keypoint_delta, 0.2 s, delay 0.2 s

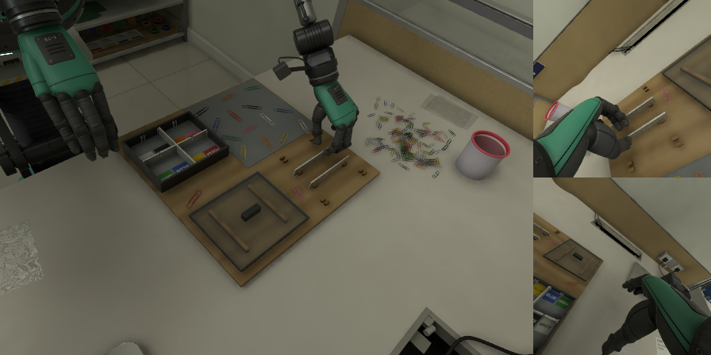R -211 402 426, 0 100 0, 64 0 -76, 96, tips 15 -12 123, 21 106 124, 4 106 125, -13 107 122, -28 104 102. L 198 554 587, 0 100 0, -69 0 72, 17, tips 15 -31 124, 24 -63 125, 6 -63 125, -10 -40 66, -21 -39 59. Camera 609, 10 75 65, 99 -13 0

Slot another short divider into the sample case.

L500516501503500496496500503t500495499i500503500m500502500r500500499l500500500
